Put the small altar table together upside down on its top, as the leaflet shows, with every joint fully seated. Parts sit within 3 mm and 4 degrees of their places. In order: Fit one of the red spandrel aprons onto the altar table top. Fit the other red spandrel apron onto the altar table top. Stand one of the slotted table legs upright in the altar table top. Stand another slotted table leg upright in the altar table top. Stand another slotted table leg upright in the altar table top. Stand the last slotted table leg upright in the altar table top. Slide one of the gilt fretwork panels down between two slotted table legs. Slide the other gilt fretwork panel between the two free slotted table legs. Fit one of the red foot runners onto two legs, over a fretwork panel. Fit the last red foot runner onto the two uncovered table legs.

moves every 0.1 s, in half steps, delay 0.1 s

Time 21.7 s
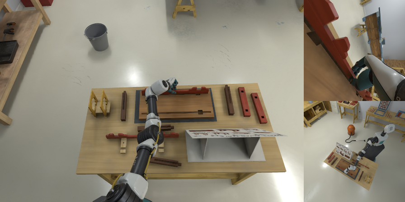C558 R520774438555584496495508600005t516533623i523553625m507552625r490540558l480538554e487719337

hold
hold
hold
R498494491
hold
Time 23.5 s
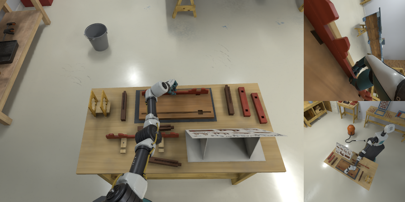C558 R520777438556583497495508600005t516533623i523553625m507552625r490540558l480538554e484720337

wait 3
Rt501508498i499495498m500496498l500500501
Rt500499500i500499500m500499500l500500501
Rt500498500i500502500m500502500l501500500
Rt500496500i500505500m500504500l501500500
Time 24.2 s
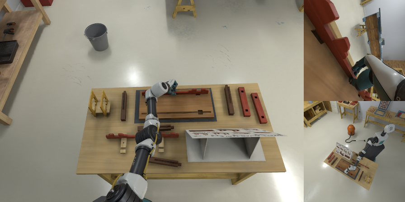C558 R520777438556583497494508600008t516530624i523554625m507553625r490540558l479538554e485720337

Rt500491500i500514500m500516500r500500502l500500501
Rt499491500i501517500r500500504l500500503
Rt499497500r500499504
Ri501509500r499501504
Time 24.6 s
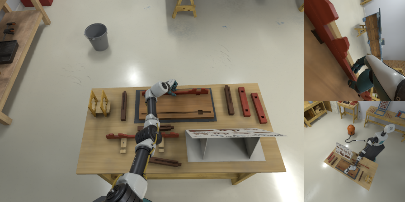C558 R520777438556583497494508600029t515522624i523567625m507567625r491540560l479538556e485720337

Ri501506500r499501504l500500501
Rl500500501
Ri500503501r500500502
Ri500502501r500500502l500501501
R498490494i500501501
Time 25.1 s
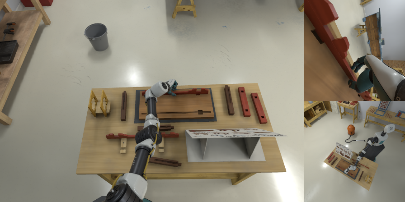C558 R520777438556583497494507600031t515524624i523572625m507569625r490540565l479538558e485720337

R495480494i501501501l500501501
R492462496500502500500t500501501i501499501
R488440497i500497500
R486416498
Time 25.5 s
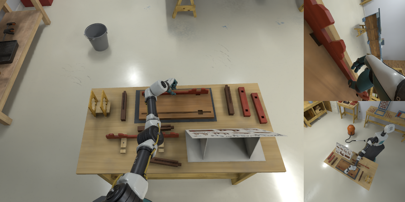C558 R519773438556583496495508600031t515524624i524572626m507569625r490541566l478539559e486721336

R486396498i500498500
R489380499
R488376497i500499500
R489374499
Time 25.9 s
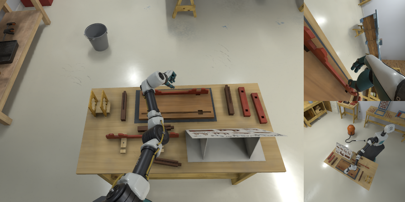C558 R516750439556583497495507600029t515525625i524569626m507569625r490541566l478539559e494716337

R493374498
R498378497
R499388496
R499406496
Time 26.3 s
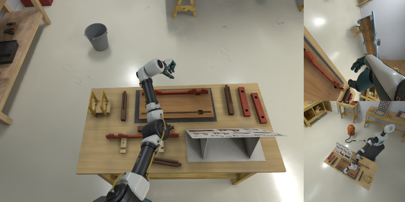C558 R515730439556583497495507600029t515525625i524569626m507569625r490541566l478539559e493710339

R499424496500500500500
R498448494
R498472494
hold
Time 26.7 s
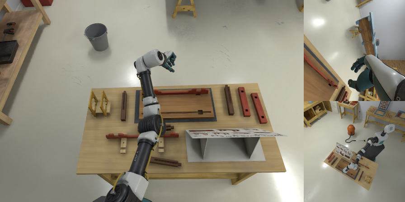C558 R515717439556583497495508600029t515525625i524569626m507569625r490541566l478539559e489703343

hold
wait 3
R500498497
hold
hold
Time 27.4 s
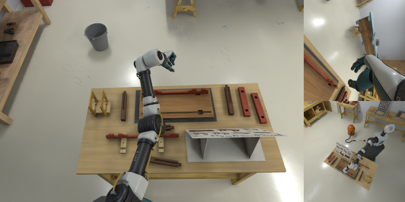C558 R515717440556583497495508600029t515525625i524569626m507569625r490541566l478539559e489703343

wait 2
B503503496
B507509490
B513516482
B518523475
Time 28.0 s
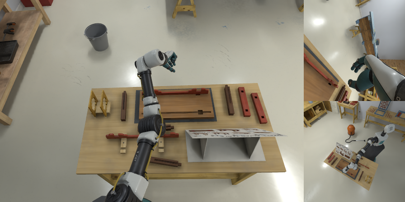C558 R517718439556583496496508600029t515525625i524569626m507569625r490541566l478539559e488703342

B523529467
B528535460
B533540454
B538544449
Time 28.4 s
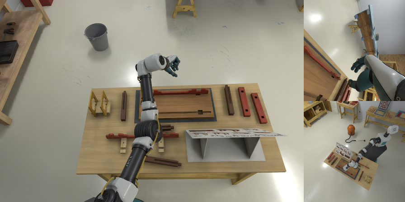C558 R521717427555583490507507599029t515525625i524569626m507569625r490541566l478539559e482703333

B540547445
B544552440
B546553438
B548555435
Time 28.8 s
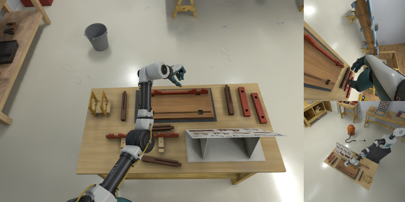C558 R525717412553583482521508598029t515525625i524569626m507569625r490541566l478539559e475703326

B549556433
B548556434
B549557434
B548555436
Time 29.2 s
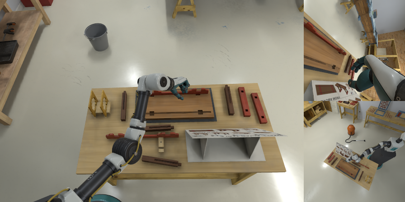C558 R528717391549583473539508592029t515525625i524569626m507569625r490541566l478539559e462703316

B545552439
B543550441
B539546446
B535541451
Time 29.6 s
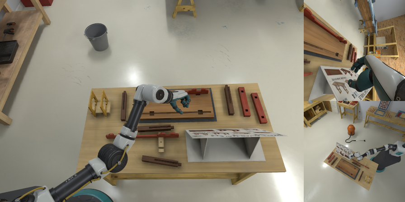C558 R526717371543583464554508584029t515525625i524569626m507569625r490541566l478539559e448703309

B531537457
B526532463
B521526470
B516519478
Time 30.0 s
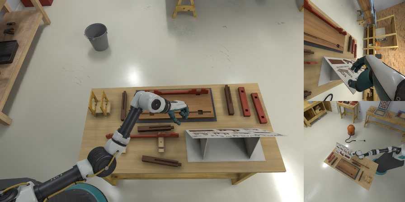C558 R523717356538583459565508575029t515525625i524569626m507569625r490541566l478539559e436703305

B510513486
B504506493
hold
hold
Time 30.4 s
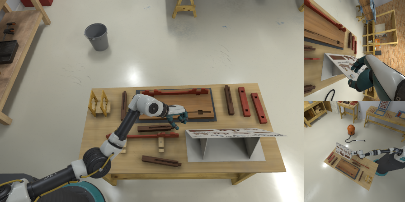C558 R522718353536583457568508573029t515525625i524569626m507569625r490541566l478539559e434703304

hold
hold
hold
R495496497 B501501499
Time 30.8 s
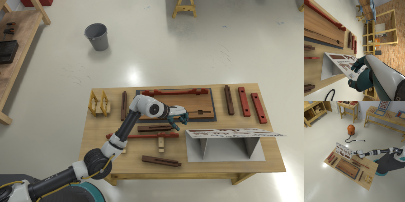C558 R522717352537583457568507573029t515525625i524569626m507569625r490541566l478539559e434703304

B504503497
B507505494
B510508491
B513510488
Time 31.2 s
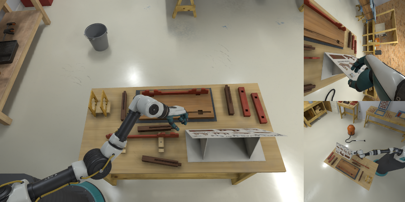C558 R522718351536583457569508572029t515525625i524569626m507569625r490541566l478539559e433703305

B516513485
B520515483
B523517480
B526519478
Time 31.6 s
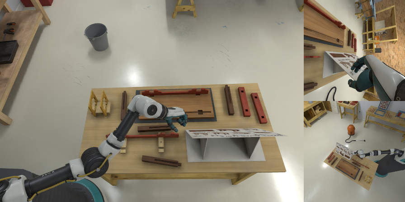C558 R520717350534583456572508569029t515525625i524569626m507569625r490541566l478539559e430703306

B528521475
B531523473
B534525470
B537527467
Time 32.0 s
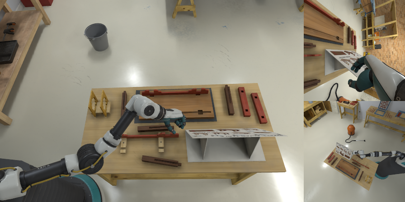C558 R517717347531583453577508564029t515525625i524569626m507569625r490541566l478539559e423703311

B539529465
B542531464
B544532462
B546533460
